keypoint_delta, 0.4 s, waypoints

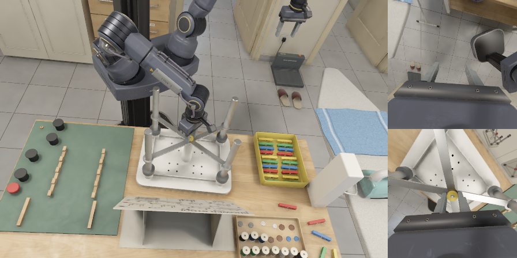R 97 880 637, 1 100 0, -67 0 -74, 27. L 504 679 1108, 0 100 0, -99 0 -13, 65. Base. Camera 1061, 10 79 61, 99 -13 0

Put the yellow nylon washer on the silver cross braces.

R500505500513500514488500486 L500500500500500500500500500 B500500500
